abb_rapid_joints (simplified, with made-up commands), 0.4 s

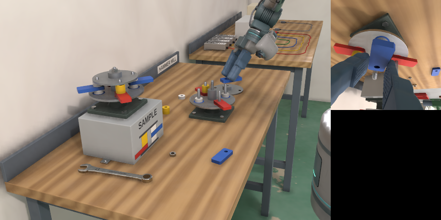R joints 44 31 115 -130 -52 55, 473 -222 131, 37 48 -80, -70 71 10, 29. Torso joints 180. Camera 174 982 530, 39 -84 -39, -91 -40 -4
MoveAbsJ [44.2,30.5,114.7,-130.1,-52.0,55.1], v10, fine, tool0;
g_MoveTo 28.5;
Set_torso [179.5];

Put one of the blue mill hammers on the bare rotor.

MoveAbsJ [43.8,30.9,114.8,-129.9,-52.0,55.3], v20, fine, tool0;
g_MoveTo 16.2;
